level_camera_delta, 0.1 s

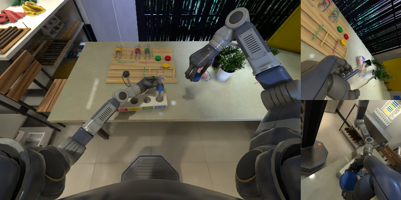R 217 407 397, 0 100 0, -90 0 -43, 43, tips 15 18 124, 24 75 125, 6 77 125, -10 43 56, -22 42 51. L 53 495 439, 100 1 6, 6 -40 -92, 40, tips 15 -18 124, 21 -73 125, 4 -74 125, -12 -75 121, -28 -88 110. Base. Head 0 57. Camera 669, 0 84 54, 100 0 0

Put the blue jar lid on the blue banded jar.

R496500501499498501486t504538488i497480495m500480494r500500500l501499501 L500504500500500499485t502463488i499521494m500512497r500506499l500499500 B500500500 E500499
